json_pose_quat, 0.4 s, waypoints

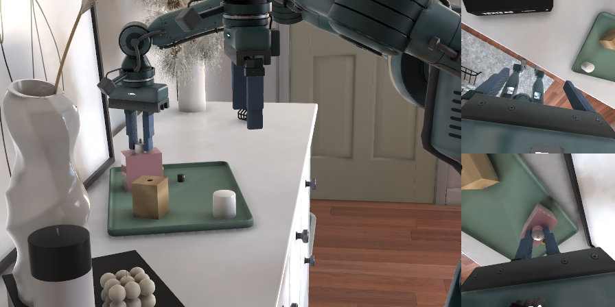R 551 -474 1056, 0 -2 -100, 85 -53 1, 23. L 414 -37 1217, 0 0 -100, 0 -100 0, 110. Base. Camera 598 1008 1467, -14 -95 -28, -99 16 -2
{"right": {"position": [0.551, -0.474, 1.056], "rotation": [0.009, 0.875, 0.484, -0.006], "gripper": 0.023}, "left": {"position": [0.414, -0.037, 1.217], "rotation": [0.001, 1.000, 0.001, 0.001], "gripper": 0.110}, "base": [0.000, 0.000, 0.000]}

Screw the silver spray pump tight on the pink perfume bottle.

{"right": {"position": [0.552, -0.475, 1.056], "rotation": [0.009, 0.877, 0.480, -0.006], "gripper": 0.036}, "left": {"position": [0.415, -0.038, 1.217], "rotation": [0.000, 1.000, 0.001, 0.000]}}
